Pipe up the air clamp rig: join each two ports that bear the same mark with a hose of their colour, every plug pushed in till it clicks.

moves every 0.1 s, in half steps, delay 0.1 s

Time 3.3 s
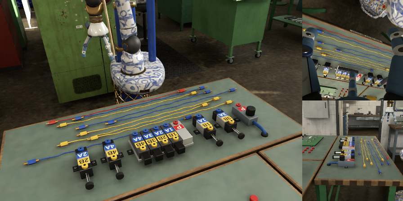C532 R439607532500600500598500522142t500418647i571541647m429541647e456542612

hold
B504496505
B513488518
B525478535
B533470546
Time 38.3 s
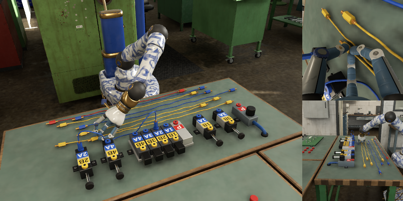C532 R439672459433570473565572526007t500483647i505499642m487503645e505590544

R500486500
R502472500500502498500
R506466499499506487500
R513464497499510477500
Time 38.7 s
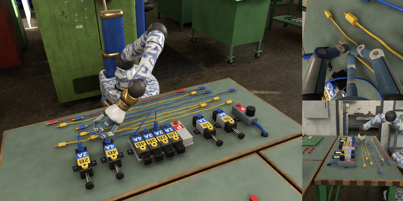C532 R440668459434571474566571525007t500483646i505499642m487503645e504589545

R527456492499516467500
R540446489499518459500e446462502
R555442486498518454500
R568442483500518455500
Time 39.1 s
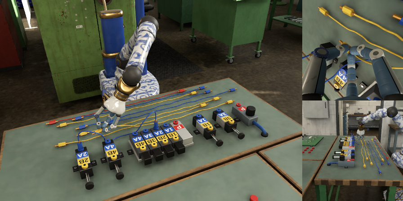C532 R447659457451585480584552516007t500483646i505499642m487503645e494581546

R578442481500520455500
R587444479500520455500
R596446477498518454500
R600450476499518452500
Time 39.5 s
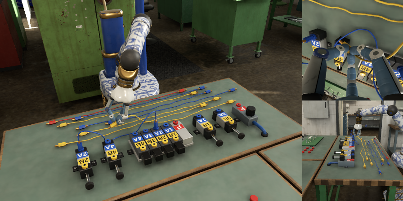C532 R465647454478596485597522503007t500483646i505499642m487503645e486577544

R602456476499520452500
R602462476499520452500
R602470476501518453500
R598476477501518453500
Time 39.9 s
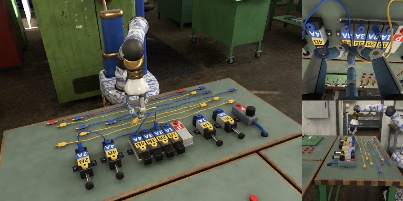C532 R488638449509598485599489489007t500483646i505499642m487503645e482579540

R591486478499520452500e496510489
R585496479499520452500
R576510483499518452500
R563522484498518454500
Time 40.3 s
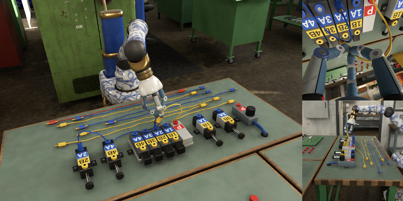C532 R508635444538591482588458476007t500483646i505499642m487503645e481581537

R550532489498518456500
R535538492499516461500
R519536496499512471500
R509532498500508482500
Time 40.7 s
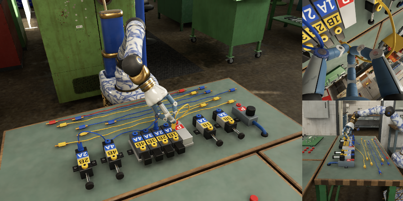C532 R518641442560576475569435467007t500483646i505499642m487503645e479580538

R504526499500506490500
R502522500
R500512502
hold
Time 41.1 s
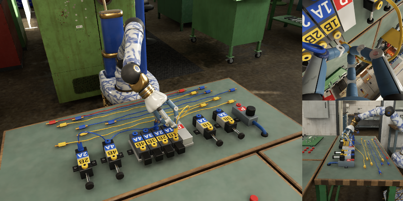C532 R519646442564572473563431465007t500483646i505499642m487503645e478580538

hold
hold
R499506504509500496500
R497510505516500491500
R498512501514500493500
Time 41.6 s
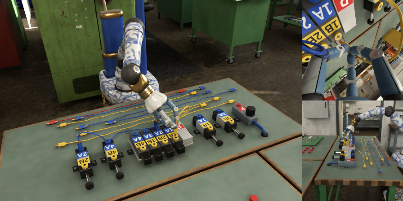C532 R519646442565572475563431463007t500483646i505499642m487503645e477580537

R500510498
R503510497
R503508497
R500508498
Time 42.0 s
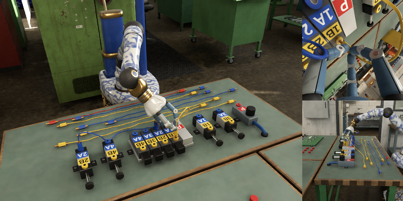C532 R519649442567571479560432459007t500483646i505499642m487503645e477583534

R500508500
hold
hold
hold
